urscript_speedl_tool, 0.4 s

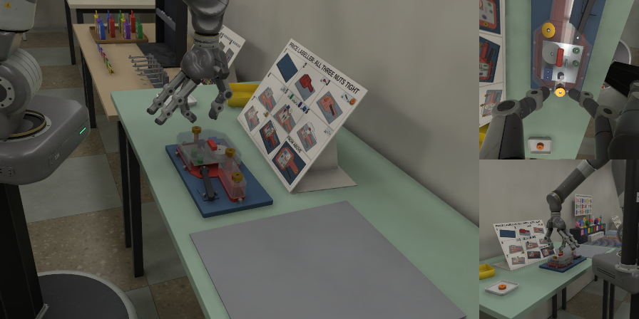R -53 460 998, 0 100 0, -88 0 -48, 35, tips 0 -30 175, 30 125 157, 0 28 178, -30 125 157. Base. Camera 1450, 5 51 86, 100 -9 0

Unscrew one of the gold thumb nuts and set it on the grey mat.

speedl(in_tool([-0.007, 0.003, 0.000, -0.01, -0.01, 0.15]), a=5)
rq_move(196)
set_thumb([0.000, 0.000, 0.000])
set_index([0.000, 0.000, 0.000])
set_middle([0.000, 0.000, 0.000])
set_ring([0.000, 0.000, 0.000])
set_base([0.000, 0.000, 0.000])
